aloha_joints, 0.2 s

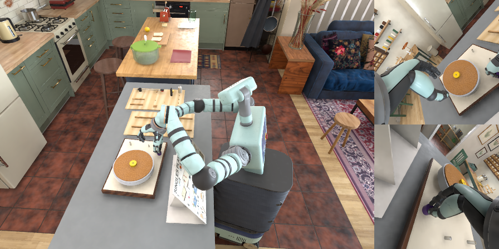R joints 101 12 -54 63 106 -81 9, 540 186 73, 1 -1 -100, 14 99 -1, 5, tips 13 29 105, 20 47 106, 6 47 106. L joints 151 94 -97 102 131 -109 83, 503 333 322, 0 -1 -100, -98 -20 0, 43, tips 12 -12 104, 20 -67 105, 6 -67 105. Torso joints 142. Base. Camera 111 970 1089, 23 -70 -68, -95 -32 1
[2.630, 1.646, -1.691, 1.781, 2.291, -1.906, 1.445, 0.53, 0.012, -0.012, 0.104, 0.020, -0.067, 0.105, 0.006, -0.067, 0.105, 1.768, 0.203, -0.946, 1.098, 1.854, -1.416, 0.160, 0.06, 0.013, 0.029, 0.105, 0.020, 0.047, 0.106, 0.006, 0.047, 0.106, 0.142, 0.000, 0.000, 0.000]

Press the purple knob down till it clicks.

[2.630, 1.645, -1.691, 1.781, 2.291, -1.906, 1.445, 0.53, 0.012, -0.012, 0.104, 0.020, -0.067, 0.105, 0.006, -0.067, 0.105, 1.766, 0.204, -0.947, 1.100, 1.854, -1.415, 0.160, 0.00, 0.013, 0.035, 0.104, 0.020, 0.042, 0.106, 0.006, 0.042, 0.105, 0.142, 0.000, 0.000, 0.000]
